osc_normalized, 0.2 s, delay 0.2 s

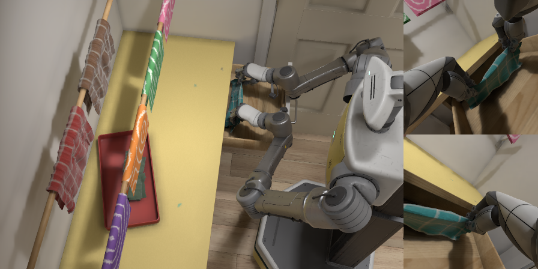R 496 -412 729, 42 -9 -90, 88 -20 43, 0, tips 18 45 134, 27 57 137, 7 65 132, -11 57 132. L 473 -237 728, 41 -12 -90, -87 25 -43, 0, tips 17 -40 135, 24 -54 136, 6 -55 137, -11 -51 131. Base. Camera 349 765 2441, 13 -46 -88, -96 -27 0

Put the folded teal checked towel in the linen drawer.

[-0.051, -0.012, -0.036, 0.013, 0.061, -0.002, 1.00, 0.000, 0.000, 0.000, 0.000, 0.000, 0.000, 0.000, 0.000, 0.000, 0.000, 0.000, 0.000, -0.058, -0.004, -0.034, 0.022, 0.067, 0.001, 1.00, 0.000, 0.000, 0.000, 0.000, 0.000, 0.000, 0.000, 0.000, 0.000, 0.000, 0.000, 0.000, 0.000, 0.000, 0.000]
